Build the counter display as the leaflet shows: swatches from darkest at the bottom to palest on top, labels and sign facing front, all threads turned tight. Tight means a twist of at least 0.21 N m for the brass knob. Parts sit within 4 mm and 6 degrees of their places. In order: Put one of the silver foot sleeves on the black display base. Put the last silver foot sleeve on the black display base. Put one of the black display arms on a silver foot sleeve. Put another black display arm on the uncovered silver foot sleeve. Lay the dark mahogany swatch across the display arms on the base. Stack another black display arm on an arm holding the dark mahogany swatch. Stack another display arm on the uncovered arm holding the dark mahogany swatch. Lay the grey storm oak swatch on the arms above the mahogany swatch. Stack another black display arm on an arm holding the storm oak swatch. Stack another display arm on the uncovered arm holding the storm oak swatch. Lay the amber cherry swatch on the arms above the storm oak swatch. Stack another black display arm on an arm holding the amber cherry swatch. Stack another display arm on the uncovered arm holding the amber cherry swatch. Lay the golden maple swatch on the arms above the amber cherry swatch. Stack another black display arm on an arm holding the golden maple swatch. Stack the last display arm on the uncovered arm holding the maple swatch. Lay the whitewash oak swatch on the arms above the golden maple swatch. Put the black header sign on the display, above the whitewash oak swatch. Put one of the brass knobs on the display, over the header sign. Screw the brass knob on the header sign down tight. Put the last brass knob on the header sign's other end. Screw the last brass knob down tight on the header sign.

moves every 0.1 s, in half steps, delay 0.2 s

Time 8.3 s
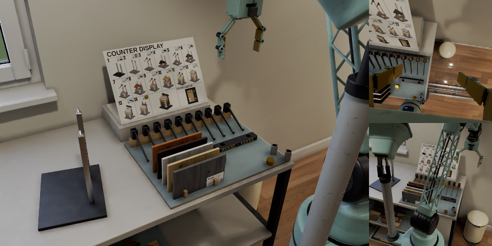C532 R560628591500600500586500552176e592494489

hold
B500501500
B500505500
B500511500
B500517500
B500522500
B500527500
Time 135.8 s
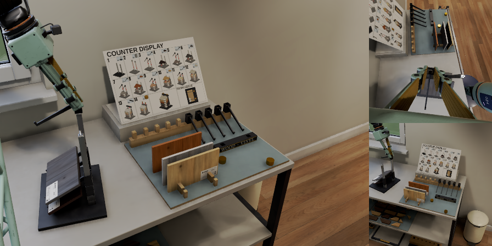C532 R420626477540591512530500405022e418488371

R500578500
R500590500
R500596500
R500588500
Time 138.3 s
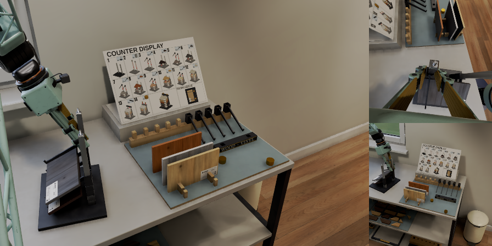C532 R420662477539591512530500405031e412498390

R463416489497484500500
R460400489494480501500
R461396492493476502500
R474398505490474503500
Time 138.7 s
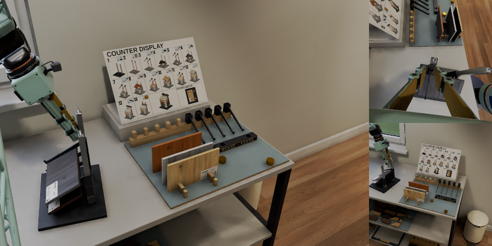C532 R414649476538591514536499407031e412493382

R490402515490472503500
R516426538492474504500
R542452553493474502500
R565486569493470502500
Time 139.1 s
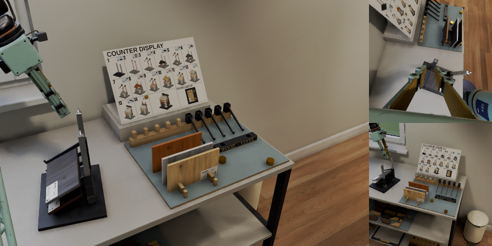C532 R409628476534593516553496415031e416487369

R579510574492466501500
R588526576493464502500
R587536573493462502500
R585538569493462502500
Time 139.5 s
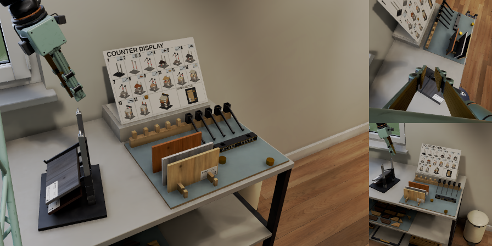C532 R420623488528594517570492429031e423488373

R583542570493462502500
R584542568496462502500
R584540568496462502500
R585540567496462502500
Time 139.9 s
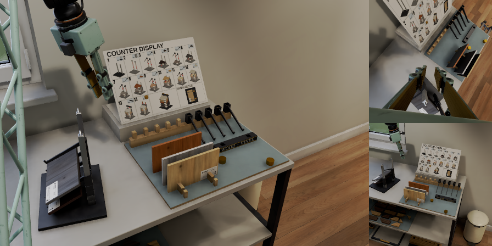C532 R437630503520597516586490451031e431493385

R585540569494462501500
R585540567494462501500
R584542568495462503500
R585542569495462503500
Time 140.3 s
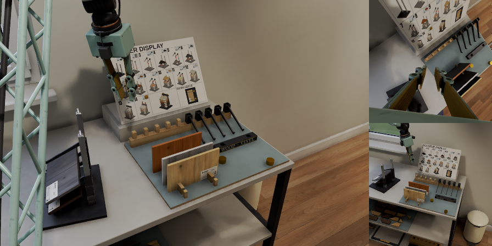C532 R455638516513598515597490477031e441501399

R587542571495462503500
R584542571496464502500
R585544569496466502500
R584544568496466502500
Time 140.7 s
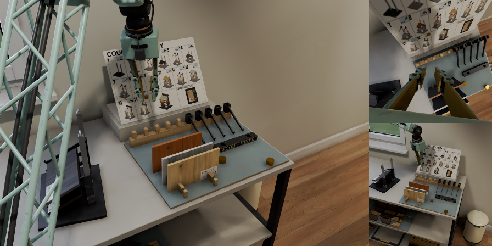C532 R472646530506599511600493505031e453513414

R585546569496468502500
R583548570497470500500
R581552568497472500500
R574556561497476500500
